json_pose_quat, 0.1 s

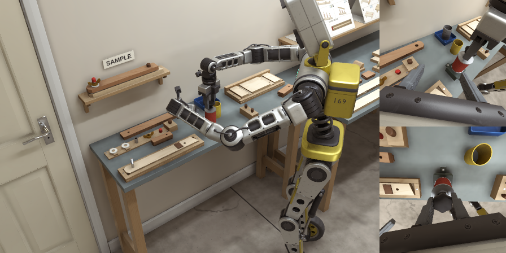R 510 -22 1003, 0 0 -100, -35 -94 0, 37. L 580 92 1028, 7 -80 -60, -100 -9 0, 80. Base. Camera -15 1486 2030, 32 -75 -59, -94 -35 -6
{"right": {"position": [0.510, -0.022, 1.003], "rotation": [0.001, -0.984, 0.179, -0.001], "gripper": 0.037}, "left": {"position": [0.580, 0.092, 1.028], "rotation": [0.302, 0.660, -0.604, 0.328], "gripper": 0.080}, "base": [0.000, 0.000, 0.000]}

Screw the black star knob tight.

{"right": {"position": [0.508, -0.022, 1.003], "rotation": [0.001, -0.913, 0.408, -0.001], "gripper": 0.027}}
